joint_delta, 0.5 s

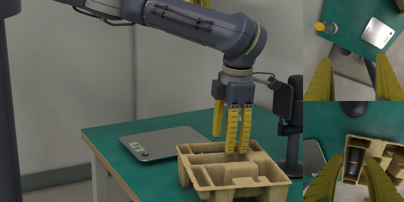R joints 74 -6 82 35 73 102 98, 760 -358 848, -6 5 -100, 34 -94 -7, 61. L joints 87 13 -82 80 127 -120 84, 646 6 1061, 0 0 -100, -39 -92 0, 110. Camera 748 -1362 1270, -15 94 -31, 99 16 -1

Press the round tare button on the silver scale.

R535413533703442583246499 L500500500501500500500500
